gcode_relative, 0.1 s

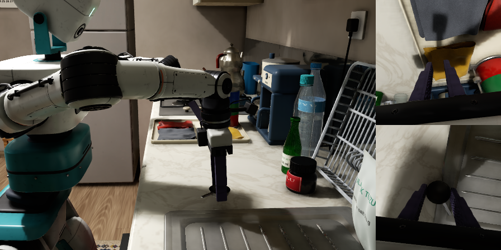R 506 -227 56, 8 3 -100, 3 -100 -3, 51. L 521 290 70, 53 0 -85, -1 100 -1, 24. Base. Camera 389 -973 446, 5 96 -29, 100 -5 0

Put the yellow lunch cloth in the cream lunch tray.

T1 G91 G1 X-1.6 Y11.5 Z-0.5 A-0.1 B0.0 C1.6 S48.3
